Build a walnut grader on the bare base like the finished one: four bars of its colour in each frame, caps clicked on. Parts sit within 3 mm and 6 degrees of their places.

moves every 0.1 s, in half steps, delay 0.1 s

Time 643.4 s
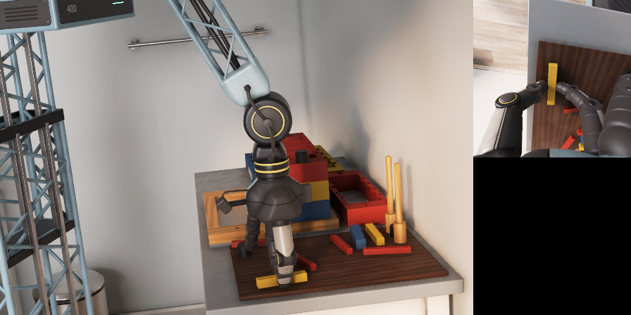C514 R505632552500600500482500598013t500481676i530618663m500517678r470621660e449462562

Rr500495504
Ri500502498r500496504
hold
hold
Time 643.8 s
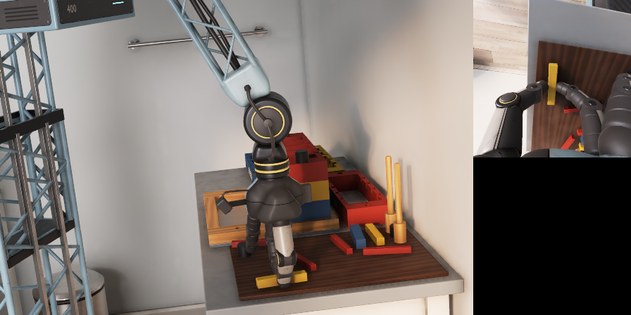C514 R505632552500600500482500598012t500481676i530617664m500517678r470617663e449462562

R500496500i500502498r500501499
R500492500
R500478500
R501460502r500499500
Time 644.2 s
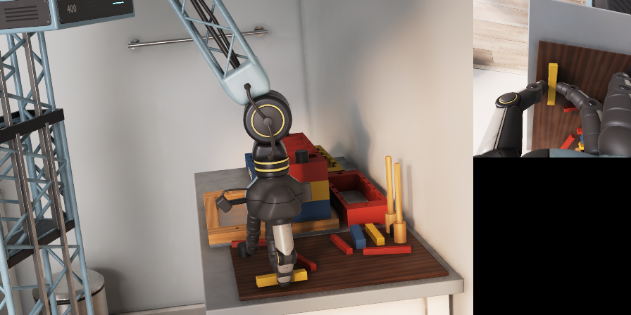C514 R505631552500600500482500598012t500481676i530614666m500517678r470618663e448461562

R500426504
R495398513r500497502
R490380534
R483382562e483382528
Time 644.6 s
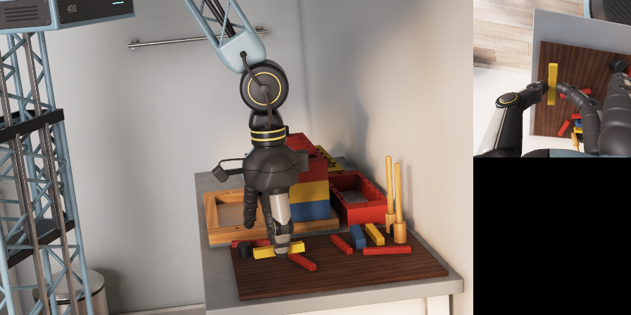C514 R504612555501600500482500598012t500481676i530614666m500517678r470615665e446443564

R479402593
R474426615
R471454632
R471472637
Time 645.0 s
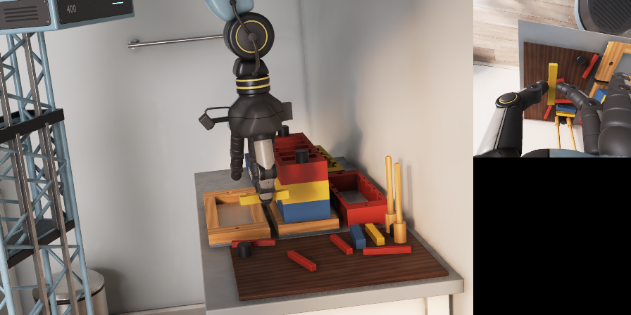C514 R499596576501600500482501598012t500481676i530614666m500517678r470614665e450422576

R472484638e554454569
R477484636e535470549
R485484637e527482536
R493484639e543480557
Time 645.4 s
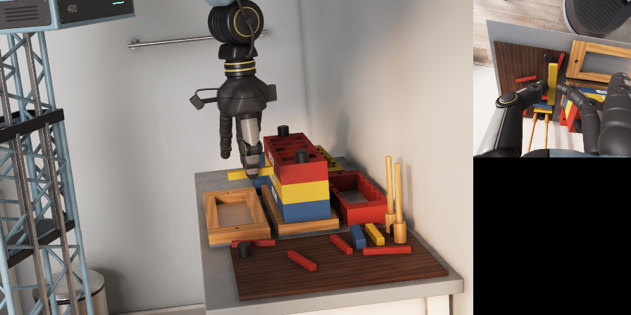C514 R495593603501600500482500598012t500481676i530614666m500517678r470614665e459414589

R502484644e559478580
R507484646e563478592
R511484644e557486584
R515484640e549492576
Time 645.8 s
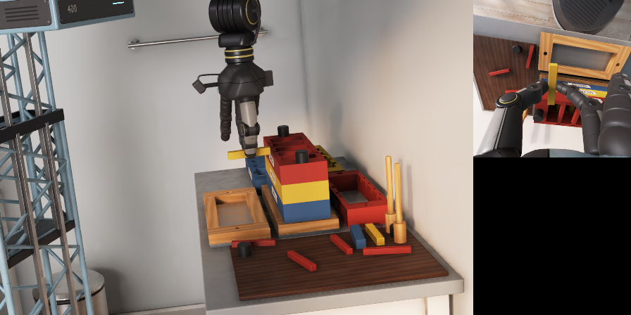C514 R495590632500600500482500598012t500481676i530614666m500517678r470614665e471410606

R521482639e545496574
R527484641e542498573
R531482641e542500571
R536484638503500501500
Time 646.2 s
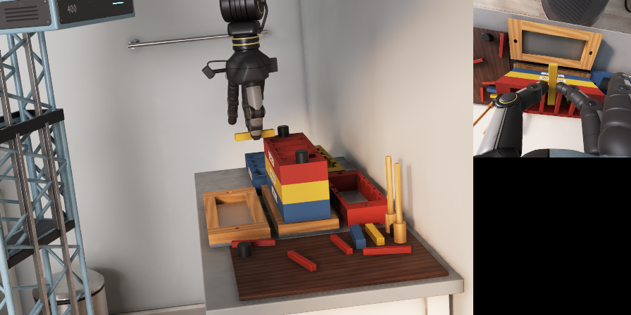C514 R500586660500600500482500598012t500481676i530614666m500517678r470614665e480409622

R544482635504500500500
R549482632506502499500e532514556
R554482629506502499500e529520546
R560482627507504501500e531528540
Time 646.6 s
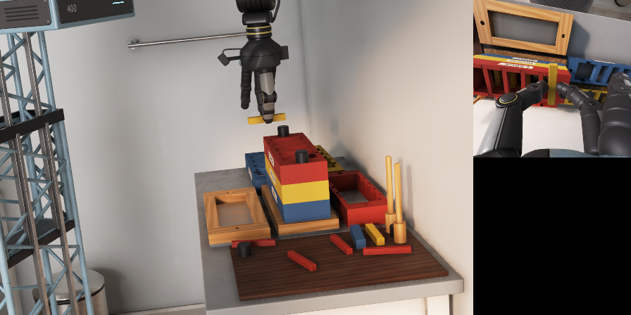C514 R511582690500600503483497598012t500481676i530614666m500517678r470614665e487412634

R567484623507504501500e531534536
R574486620509504500500e532540533
R577500616509504500500e538554532
R580514612509504500500e544566539
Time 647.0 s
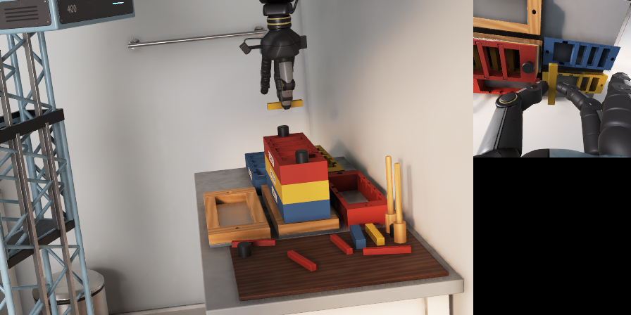C514 R523580711499600507486493599012t500481676i530614666m500517678r470614665e494420641

R573550600509504500500e549584545
R564582585508504498500e550598551
R546612562e547610550
R531628541504502498500
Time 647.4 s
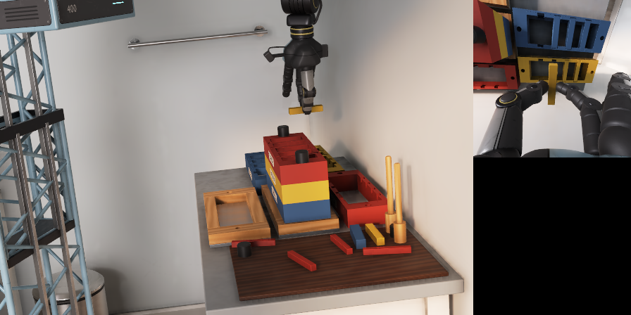C514 R536594729498599512488488599012t500481676i530614666m500517678r470614665e503439651

R517632521504502498500
R509624509
R503596501
R499566498
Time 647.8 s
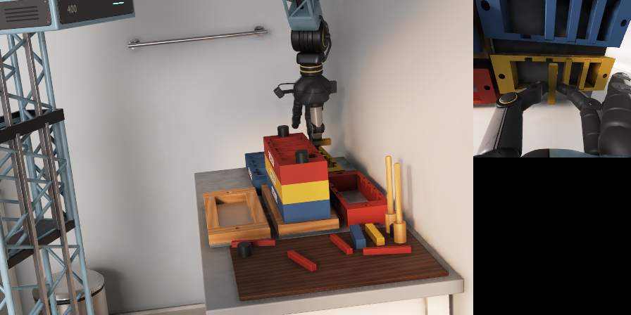C514 R538618733498599513489487599012t500481676i530614666m500517678r470614665e509459658

R500532496e504522507
Re501506502
hold
hold
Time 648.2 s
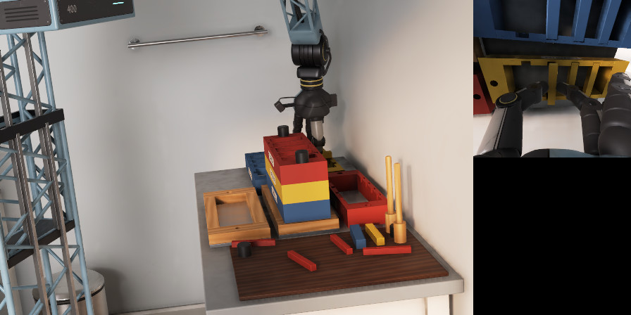C514 R538623732499599513489487599012t500481676i530614666m500517678r470614665e509462659

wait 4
R500500500
hold
hold
R499506498
R499510498
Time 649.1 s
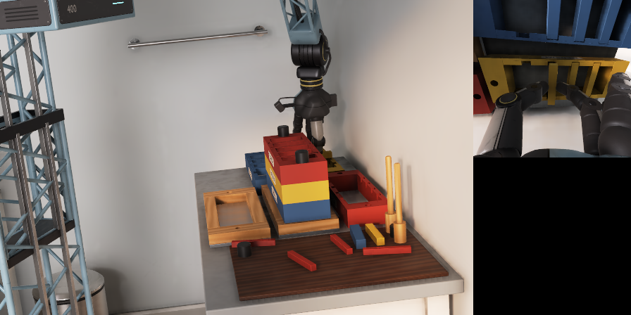C514 R538623732499599513489487599012t500481676i530614666m500517678r470614665e509462659

R501508497
R501502497
R499502498495500498500
R498504501490500498500
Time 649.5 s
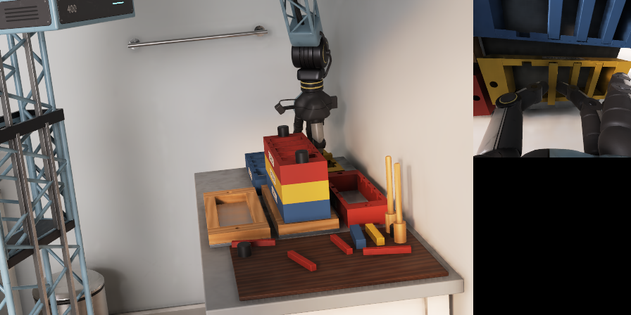C514 R538624731499599512489488599012t500482676i530614666m500517678r470614665e509462660

R499504507486500498500
R499502507486500498500
hold
R498502501496500500500
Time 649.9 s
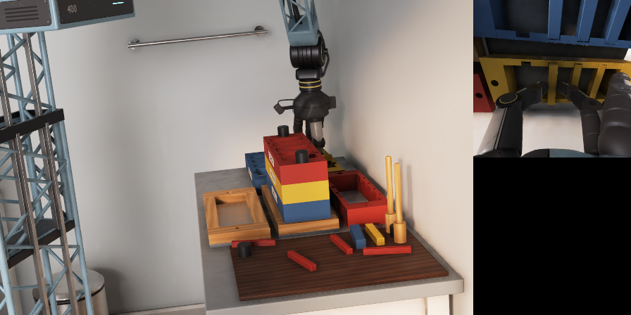C514 R538625733501600504489496599012t500482676i530614666m500517678r470614665e509461669

R498508496e501510497
R499512498
R500512500
R500512500t500502499i500504497m500496499
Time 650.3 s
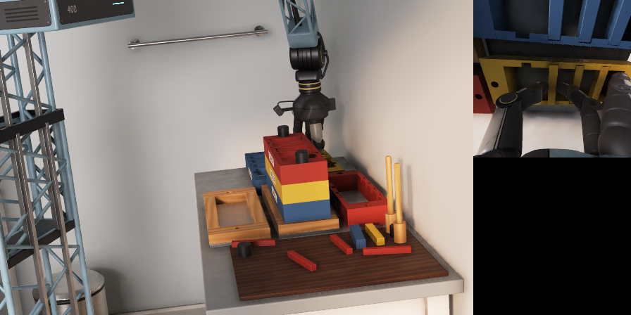C514 R538627732500600503489497599012t500482676i530614666m500517678r470614665e510463669

Rt500501500i500502499m500499500
Rt500499500i500499500m500501500
Ri500499501
R500500500t500499500i500498501m500501500
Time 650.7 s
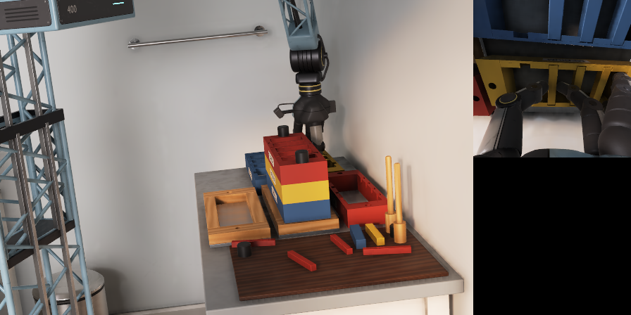C514 R538628732500600504489497599014t500481676i530614666m500518679r470614665e510464669

Rt500499500i500501500
Rt500497500m500503500
hold
Ri500504497m500502500r500504497
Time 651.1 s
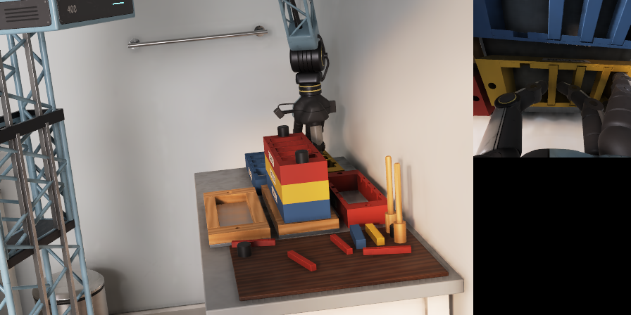C514 R538628732500600504489497599019t500478676i530615665m500521679r470614665e510464669

Ri500507495m500500499r500507495
Ri500507494r500508494
Ri500506495r500506495
hold
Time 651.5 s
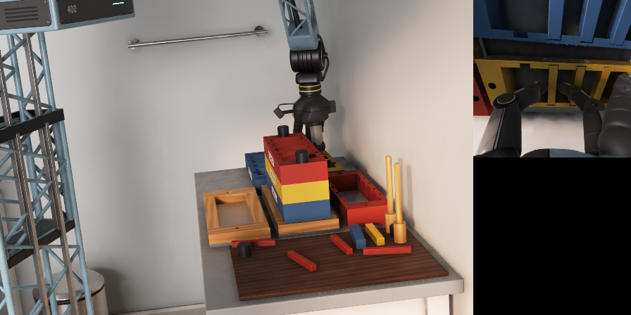C514 R538628732500600504489497599019t500478676i530620661m500520678r470623659e510464669

Ri500505496
Rr500501499
Rr500501499
R500492500
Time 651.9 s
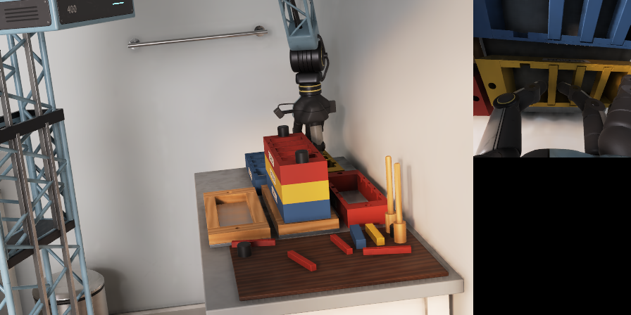C514 R538628732500600504489497599020t500477676i530625657m500520678r470624657e510464669

R500478500
R500466500
R499462498
R499468498
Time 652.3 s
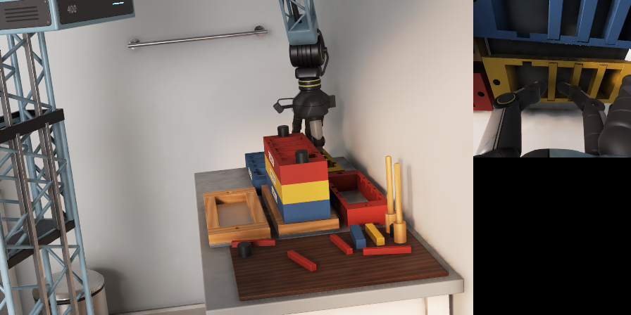C514 R538622732501600504489497599020t500477676i530625657m500520678r470625657e509459668

hold
hold
hold
hold
